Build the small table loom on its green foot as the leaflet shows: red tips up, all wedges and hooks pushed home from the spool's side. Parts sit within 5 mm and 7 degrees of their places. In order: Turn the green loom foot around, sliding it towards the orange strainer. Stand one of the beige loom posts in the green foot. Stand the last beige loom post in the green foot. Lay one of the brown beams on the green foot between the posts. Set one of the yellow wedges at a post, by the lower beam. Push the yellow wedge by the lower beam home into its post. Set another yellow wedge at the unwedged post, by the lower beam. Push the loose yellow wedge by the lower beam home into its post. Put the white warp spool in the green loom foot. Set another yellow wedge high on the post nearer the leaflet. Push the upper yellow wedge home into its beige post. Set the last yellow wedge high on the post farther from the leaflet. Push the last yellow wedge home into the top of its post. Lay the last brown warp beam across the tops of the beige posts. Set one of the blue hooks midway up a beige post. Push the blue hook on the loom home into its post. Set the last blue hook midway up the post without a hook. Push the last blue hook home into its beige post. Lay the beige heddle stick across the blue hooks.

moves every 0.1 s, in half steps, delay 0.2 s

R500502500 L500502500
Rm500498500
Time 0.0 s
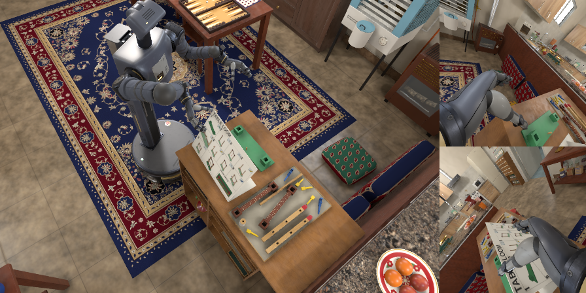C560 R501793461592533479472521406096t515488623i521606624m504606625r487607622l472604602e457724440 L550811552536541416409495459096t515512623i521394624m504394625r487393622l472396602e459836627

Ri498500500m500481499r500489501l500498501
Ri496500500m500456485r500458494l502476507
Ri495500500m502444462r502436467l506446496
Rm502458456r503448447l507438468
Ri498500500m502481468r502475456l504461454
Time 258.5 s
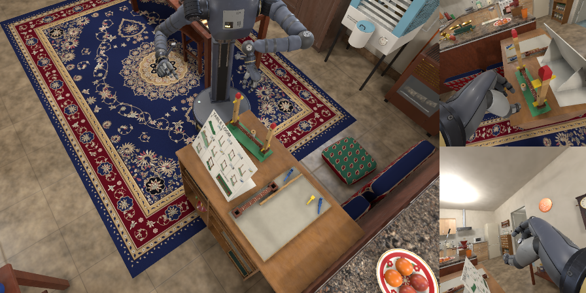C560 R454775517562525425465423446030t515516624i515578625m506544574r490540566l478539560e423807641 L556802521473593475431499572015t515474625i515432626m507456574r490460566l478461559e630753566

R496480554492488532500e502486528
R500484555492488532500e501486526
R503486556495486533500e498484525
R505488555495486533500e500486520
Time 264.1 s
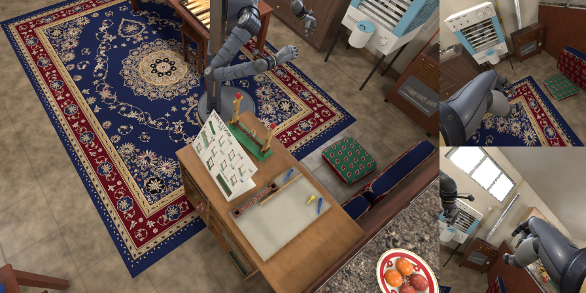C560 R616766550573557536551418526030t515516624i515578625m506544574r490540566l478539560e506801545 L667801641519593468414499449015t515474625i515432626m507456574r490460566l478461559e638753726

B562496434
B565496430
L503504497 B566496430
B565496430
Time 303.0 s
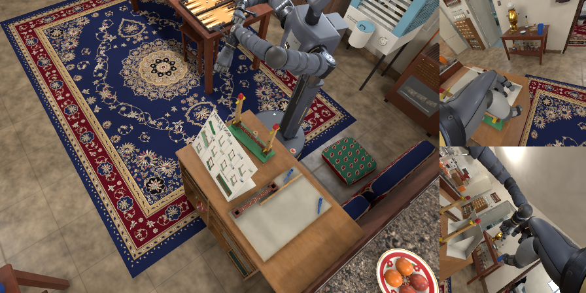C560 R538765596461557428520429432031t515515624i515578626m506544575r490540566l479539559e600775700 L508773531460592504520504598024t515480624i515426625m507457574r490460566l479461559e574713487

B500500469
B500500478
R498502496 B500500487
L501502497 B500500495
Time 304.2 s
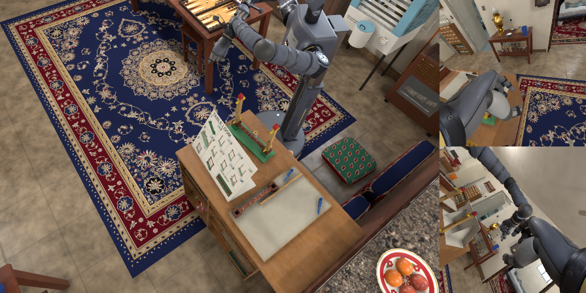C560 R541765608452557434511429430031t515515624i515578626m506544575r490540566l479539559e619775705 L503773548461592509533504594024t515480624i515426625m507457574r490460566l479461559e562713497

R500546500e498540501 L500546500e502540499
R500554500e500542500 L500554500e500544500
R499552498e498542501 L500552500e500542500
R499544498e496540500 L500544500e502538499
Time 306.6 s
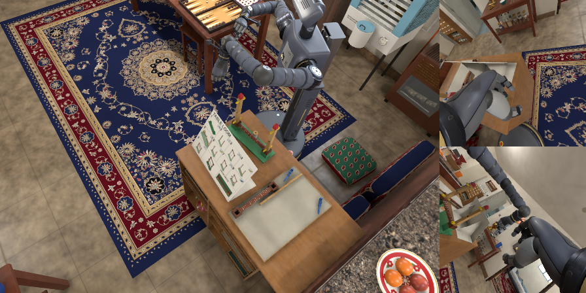C560 R541788608452557434511429430031t515515624i515578626m506544575r490540566l479539559e619798705 L511800538496598521533482593024t515480624i515426625m507457574r490460566l479461559e564740486

L541482479519514469500
L542480477520514471500
L545480478521514473500
L548478476522516475500
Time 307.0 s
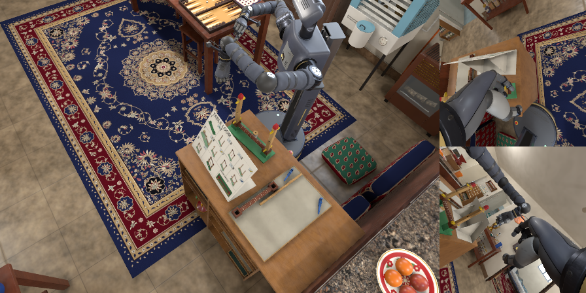C560 R541788608452557434511429430031t515515624i515578626m506544575r490540566l479539559e619798705 L521795534521592533536462585024t515480624i515426625m507457574r490460566l479461559e568742477

L550476475524516476500
L552476474525514478500
L554478474528514479500e536510453
L555476471529516481500
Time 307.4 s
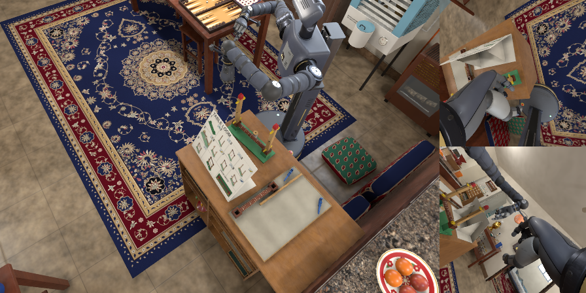C560 R541788608452557434511429430031t515515624i515578626m506544575r490540566l479539559e619798705 L532789529541580544536441572024t515480624i515426625m507457574r490460566l479461559e574745467

L555474471529514482500
L559474469530514484500
L560474468532514488500
L563474465533512490500
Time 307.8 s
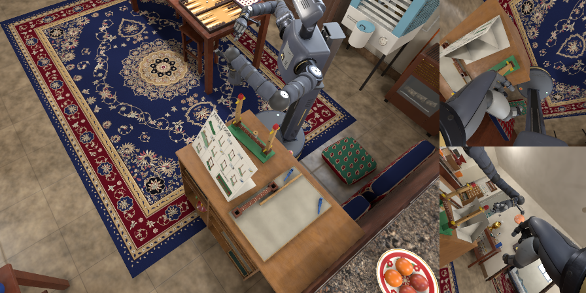C560 R541788608452557434511429430031t515515624i515578626m506544575r490540566l479539559e619798705 L545782523557562555534422553024t515480624i515426625m507457574r490460566l479461559e582748456

L564474462534512493500
L565474460536512497500
L566474457537510499500
L567472454536510501500
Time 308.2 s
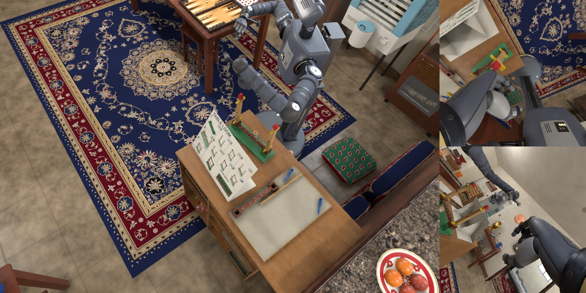C560 R541788608452557434511429430031t515515624i515578626m506544575r490540566l479539559e619798705 L560775516565543562533410528024t515480624i515426625m507457574r490460566l479461559e595755445

L568472452536508506500
L568474447534508511500
L568476441531506515500
L566478437531504519500
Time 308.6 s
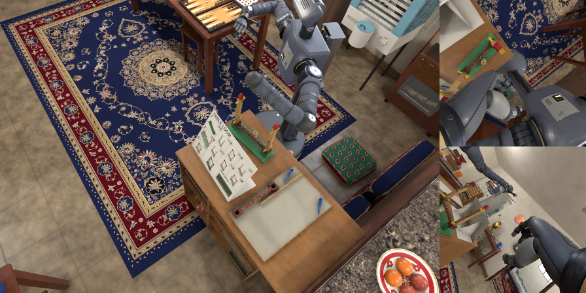C560 R541788608452557434511429430031t515515624i515578626m506544575r490540566l479539559e619798705 L575768505568527568537407500024t515480624i515426625m507457574r490460566l479461559e614762436

L564480434528504523500
L559484427523504527500
L553488423518504531500
L547492420513504534500
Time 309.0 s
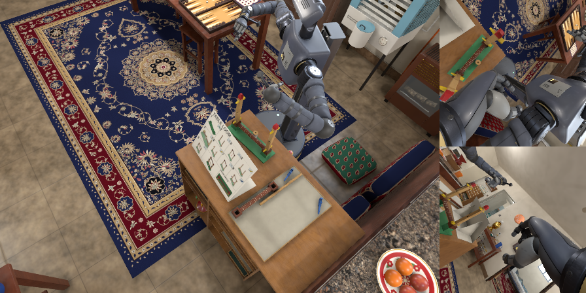C560 R541788608452557434511429430031t515515624i515578626m506544575r490540566l479539559e619798705 L589763491567523571551417479024t515480624i515426625m507457574r490460566l479461559e637768433

L539496421510504533500
L525502438505504526500
Re499496503 L513506457500504520500e525488506
L509506465498504516500e524476509
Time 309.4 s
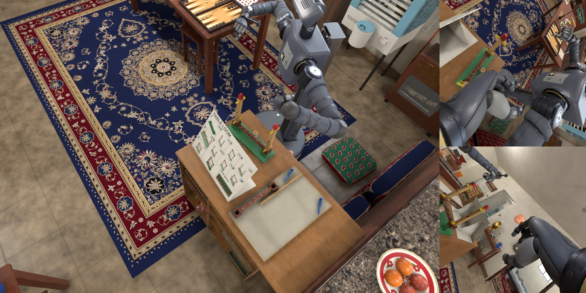C560 R542788608452557434511429430031t515515624i515578626m506544575r490540566l479539559e619798705 L599761474561532572569434470024t515480624i515426625m507457574r490460566l479461559e654772435

L509504467499502513500e521476508
L511504460499502518500e522474510
L512512440496504526500e525468511
L512514435493506527500e520468511
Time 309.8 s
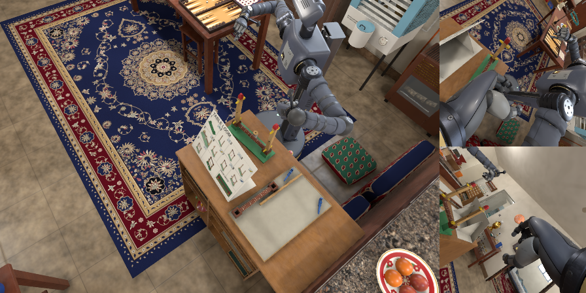C560 R541788608452557434511429430031t515515624i515578626m506544575r490540566l479539559e619797705 L601762465558540571576443469024t515480624i515426625m507457574r490460566l479461559e660768437

L507510462495504518500e510478507
hold
L498502501
hold
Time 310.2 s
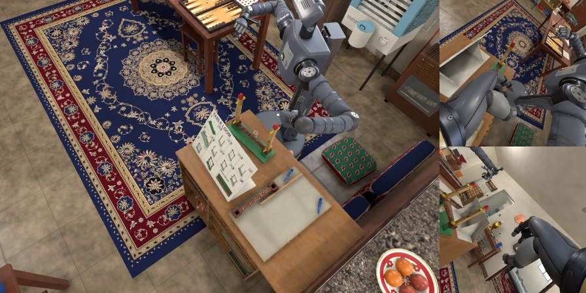C560 R542788608452557434511429430031t515515624i515578626m506544575r490540566l479539559e619798705 L603764455553551568583455468024t515480624i515426625m507457574r490460566l479461559e665762439

L501504488499502503500
L503512459494506516500e498488501
L503520433489508529500e504482505
L501524425484510533500e496488500
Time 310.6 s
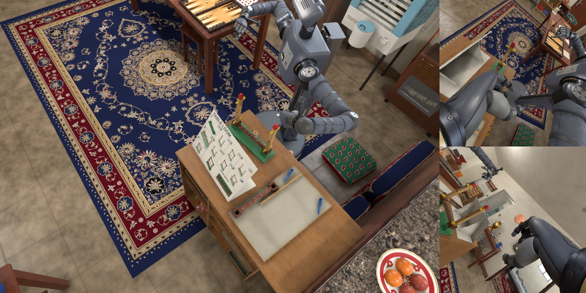C560 R541788608452557434511429430031t515515624i515578626m506544575r490540566l479539559e619798705 L603764453553553567584457467024t515480624i515426625m507457574r490460566l479461559e665762439

L499526426483512532500e489500496
L496530427483512530500e483504492
L494532428480514529500e481508491
L491532432477514528500
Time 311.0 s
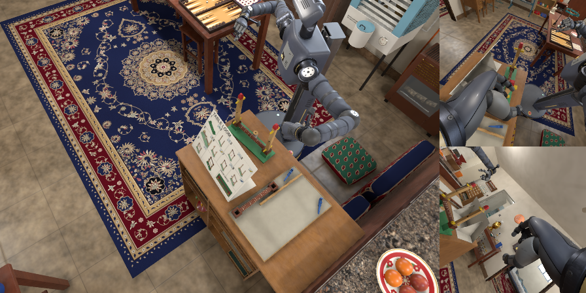C560 R541788608452557434511429430031t515515624i515578626m506544575r490540566l479539559e619797705 L602770436543571556590474465024t515480624i515426625m507457574r490460566l479461559e664760439

L489532432477514528500
L488534435477516526500
L487536438476516524500
L486536439476516524500
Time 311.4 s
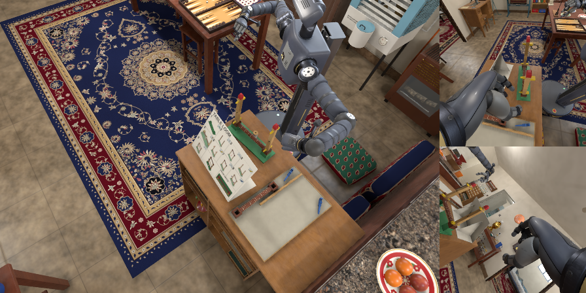C560 R541788608452557434511429430031t515515624i515578626m506544575r490540566l479539559e619797705 L600777420531587540590487458024t515480624i515426625m507457574r490460566l479461559e660762437

L485538441476518524500
L483540442475518522500
L483540444475518522500
L482540445475518522500
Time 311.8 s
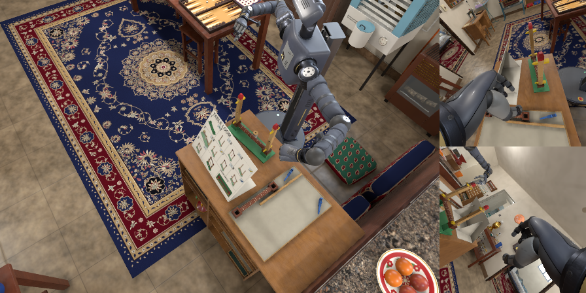C560 R541788608452557434511429430031t515515624i515578626m506544575r490540566l479539559e619797705 L596786405518596520586495448024t515480624i515426625m507457574r490460566l479461559e655764436

L481542447474518520500
L481544449472518521500
L480546452472518521500
L479548453473518519500
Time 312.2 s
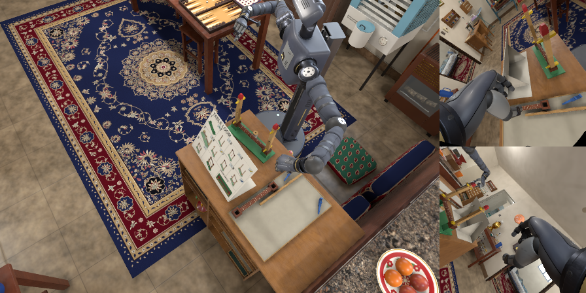C560 R541788608452557434511429430031t515515624i515578626m506544575r490540566l479539559e619797705 L591794392503600500578498438024t515480624i515426625m507457574r490460566l479461559e651767435

L478550455473518519500
L476552456471518519500
L476556456473516519500
L469568455482514519500
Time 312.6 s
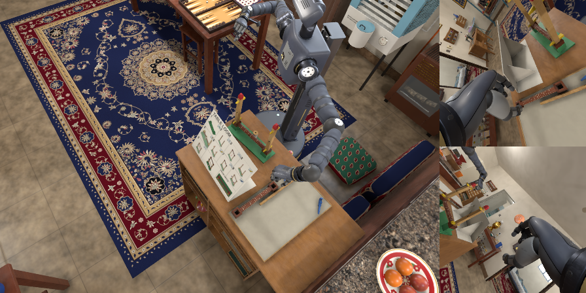C560 R541788608452557434511429430031t515515624i515578626m506544575r490540566l479539559e619797705 L585805381486597480569495428024t515480624i515426625m507457574r490460566l479461559e649768434

L463582457491512519500
L459594468495510518500
L460598485494508516500
L466598507495506513500
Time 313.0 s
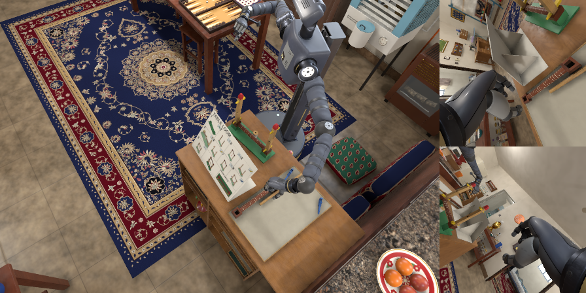C560 R541788608452557434511429430031t515515624i515578626m506544575r490540566l479539559e619797705 L578820371470591472563497422024t515480624i515426625m507457574r490460566l479461559e640773433

L470594522496504511500
L476588535496504506500
L482580539499502503500
L488566532
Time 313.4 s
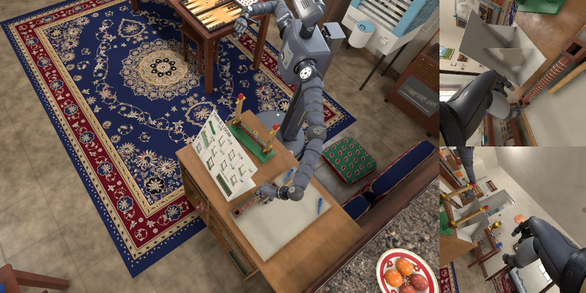C560 R541788608452557434511429430031t515515624i515578626m506544575r490540566l479539559e619797705 L569842373461587470559500419024t515480624i515426625m507457574r490460566l479461559e633782434

L493552523
L498538514
L499528507
L499516503
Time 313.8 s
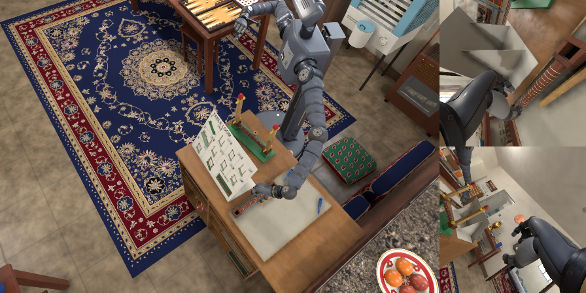C560 R541788608452557434511429430031t515515624i515578626m506544575r490540566l479539559e619797705 L567855379460587471559500419024t515480624i515426625m507457574r490460566l479461559e636785434

hold
hold
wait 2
L499518498
L499534498e489528505
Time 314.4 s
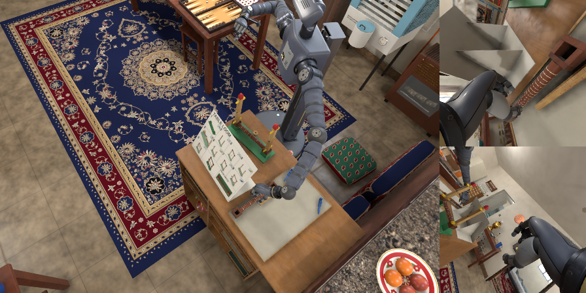C560 R541788608452557434511429430031t515515624i515578626m506544575r490540566l479539559e619797705 L567857380460587471559500419024t515480624i515426625m507457574r490460566l479461559e636787434

L499540498e488534508
L501536497e489528509
L500526500
L500518500
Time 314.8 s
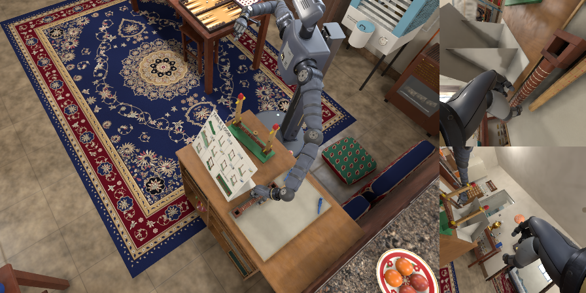C560 R541788608452557434511429430031t515515624i515578626m506544575r490540566l479539559e619797705 L567864380460587471559500419024t515480624i515426625m507457574r490460566l479461559e633793435

hold
hold
hold
hold
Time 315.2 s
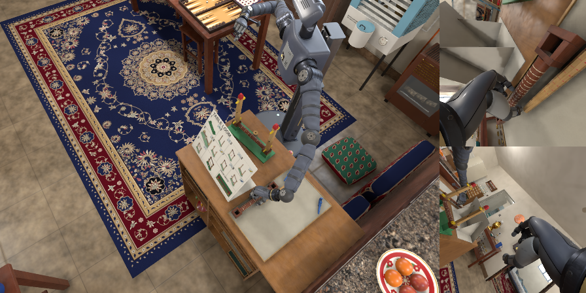C560 R541788608452557434511429430031t515515624i515578626m506544575r490540566l479539559e619797705 L567867380460587471559500419024t515480624i515426625m507457574r490460566l479461559e631796436

hold
L499502498
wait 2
L499502498
hold
Lt500496500i500504500
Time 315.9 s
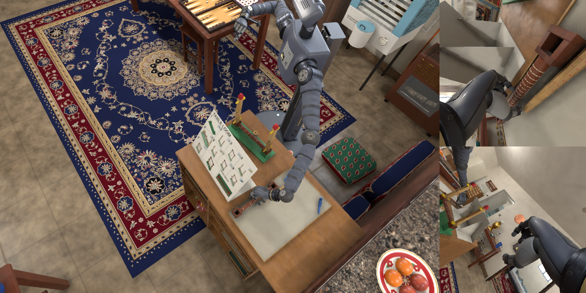C560 R541788608452557434511429430031t515515624i515578626m506544575r490540566l479539559e619797705 L567867380460587471559500419024t515480624i515426625m507457574r490460566l479461559e631796436

Lt500495500
Li500505500
Lt499496500i499505500
Li499505500
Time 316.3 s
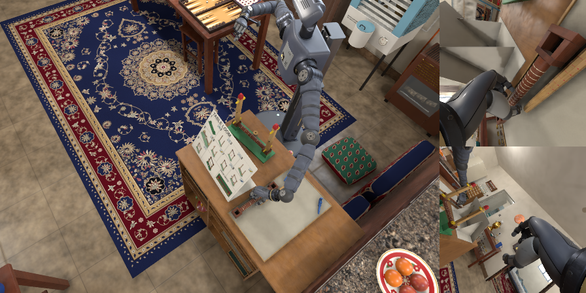C560 R541788608452557434511429430031t515515624i515578626m506544575r490540566l479539559e619797705 L567867380460587471559500419018t516477624i516429625m507457574r490460566l479461559e630796437

Lt500497500i500505500
Lt500497500i500506500
Lt500496500i500506500
Lt501500500i500502499
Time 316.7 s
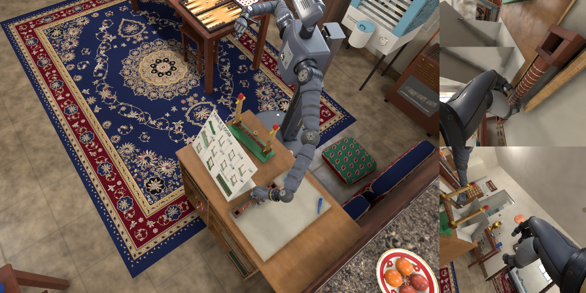C560 R541788608452557434511429430031t515515624i515578626m506544575r490540566l479539559e619797705 L567867380460587471559500419013t515473624i515435626m507457574r490460566l479461559e630796437

Lt501490497i502511496m500500498r500500499l500500499
Lt502480493i503520492m500500497r500500497l500500497
Lt503473491i505525490
Lm500500497r500500497
Lt502475491i502525489m500500497r500500497l501499498
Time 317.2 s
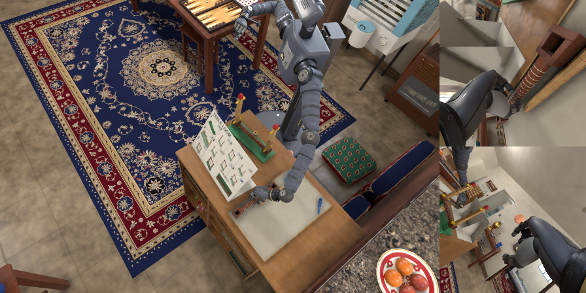C560 R541788608452557434511429430031t515515624i515578626m506544575r490540566l479539559e619797705 L567867380460587471559500419010t515472624i515438625m507457573r490460565l479461558e630796437

Li492524489m500500497l501499498
Lt503474491m500500497r500500497l501499498
Lt509475491i503524490m500500497r499500497l500500498
hold
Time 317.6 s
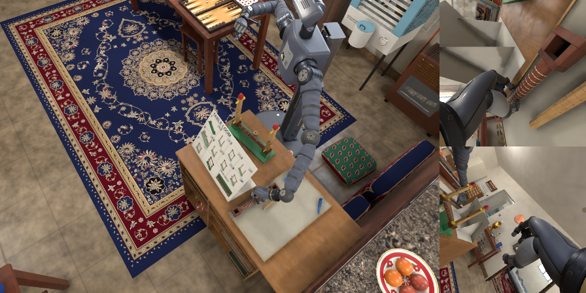C560 R541788608452557434511429430031t515515624i515578626m506544575r490540566l479539559e619797705 L567867380460587471559500419009t512471624i517438625m507457569r491460561l479460555e630796437

Lt508473490i504523491m500500497r500499498l500500498
L500496500
L499488498
L499472498t505474490m500499498r499499499l500499499e522482495
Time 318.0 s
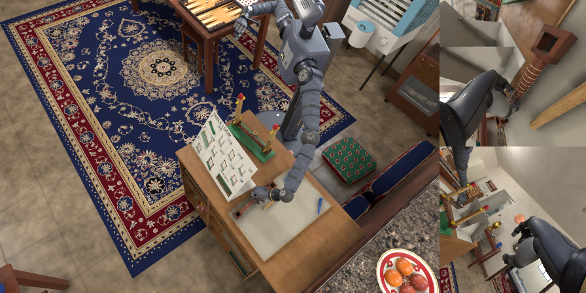C560 R541788608452557434511429430031t515515624i515578626m506544575r490540566l479539559e619797705 L567867380460587471559500419009t514472624i515439625m507456566r490460558l479460553e630796437

L500458500
L502446499
L500446500t501475491r500499499l500499499
L500466500
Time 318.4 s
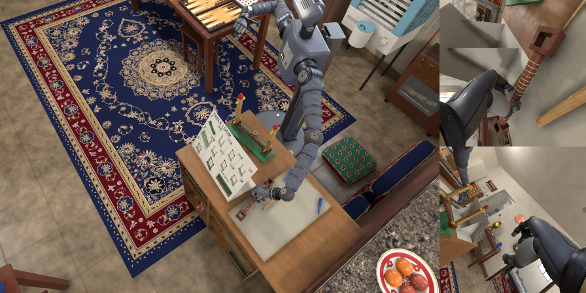C560 R541788608452557434511429430031t515515624i515578626m506544575r490540566l479539559e619797705 L567861380460587471559500419009t518471624i515438625m507456563r490459557l479459552e634793435

hold
L498502501
hold
hold
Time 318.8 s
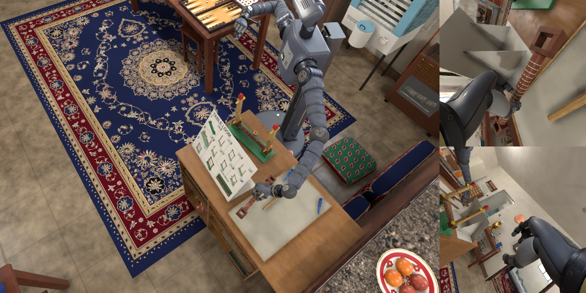C560 R541788608452557434511429430031t515515624i515578626m506544575r490540566l479539559e619797705 L567853380460587471559500419009t517471624i515438625m507455563r490458556l478458551e638787434

hold
L500524500
L500548500
L500554500
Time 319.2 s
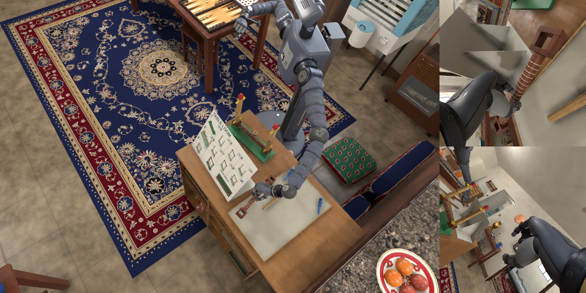C560 R541788608452557434511429430031t515515624i515578626m506544575r490540566l479539559e619797705 L567853380460587471559500419009t517471624i515438625m507455563r490458556l478458551e638787434

L501544497
L500532500
L500522500t500475491i504525490r500499500
L500514500
